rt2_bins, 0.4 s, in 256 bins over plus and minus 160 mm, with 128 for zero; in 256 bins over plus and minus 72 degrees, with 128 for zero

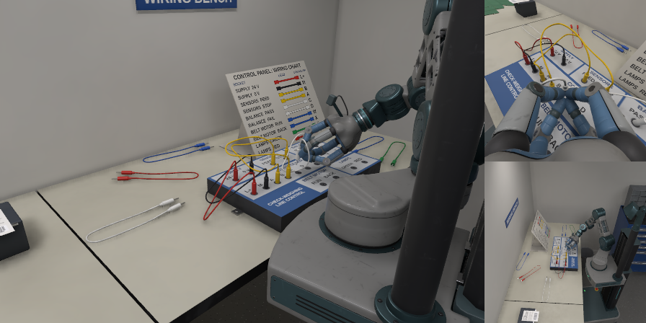R 309 -266 921, 68 46 -57, 11 -83 -54, 4, tips 0 -14 155, 13 0 155, 0 9 153, -8 0 152. Base. Camera -93 601 1317, 53 -75 -41, -82 -58 0

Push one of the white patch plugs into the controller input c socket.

0 128 128 122 128 128 128 255 128 118 136 142 128 142 128 141 141 115 128 141 128 128 128
